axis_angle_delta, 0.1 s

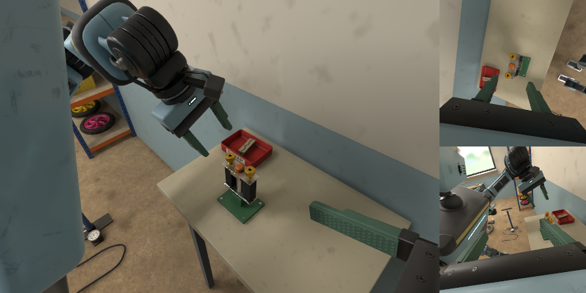R 389 -139 325, -20 94 -29, 98 21 0, 110. L 473 131 242, 38 -11 -92, -92 -17 -36, 60. Base. Camera 303 -190 541, 37 65 -67, 84 -54 -7

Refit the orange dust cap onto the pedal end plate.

right position: 0.0 0.0 0.0
left position: -1.1 0.3 0.5; rotation: -0.35 -0.94 0.00 4.2
